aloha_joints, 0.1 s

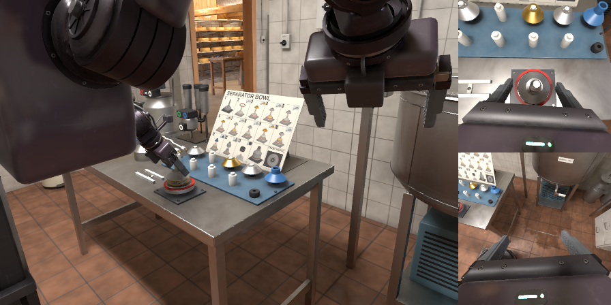R joints 153 2 79 143 84 28 -73, 272 -420 1154, 66 15 -73, 30 -95 8, 110. L joints 18 72 -50 123 -33 -43 -82, 447 253 851, 55 -6 -83, -9 -100 0, 90. Torso joints 757. Base. Camera -118 -564 1250, 66 67 -34, 70 -71 -4
[0.314, 1.262, -0.875, 2.144, -0.568, -0.752, -1.427, 0.82, 2.678, 0.031, 1.376, 2.492, 1.461, 0.487, -1.268, 1.00, 0.757, 0.000, 0.000, 0.000]

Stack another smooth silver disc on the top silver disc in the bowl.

[0.397, 1.272, -0.796, 2.203, -0.800, -0.733, -1.257, 0.82, 2.678, 0.030, 1.377, 2.491, 1.461, 0.486, -1.267, 1.00, 0.757, 0.000, 0.000, 0.000]
